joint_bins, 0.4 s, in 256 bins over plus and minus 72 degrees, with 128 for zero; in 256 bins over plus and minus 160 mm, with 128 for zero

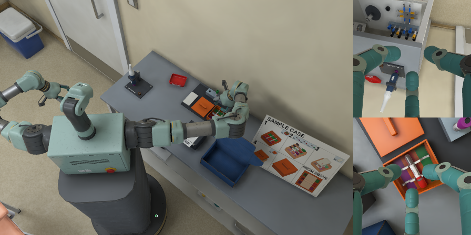R joints 46 91 -69 79 -85 69 -116, 367 -614 129, 23 23 -95, -20 -94 -28, 31, tips 0 -24 147, 20 11 146, -20 12 146. L joints 62 65 -67 121 111 -83 -24, 423 236 183, 12 -40 -91, 18 91 -38, 33, tips 0 25 147, 21 -12 146, -21 -12 146. Torso joints 490. Base. Camera -481 -303 1533, 49 -3 -87, -6 -100 1

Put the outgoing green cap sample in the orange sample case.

138 115 128 141 72 143 121 55 128 128 128 128 128 128 128 128 128 128 128 128 128 128 128 128 60 128 128 128 128 128 128 128 128 128 128 128 128 128
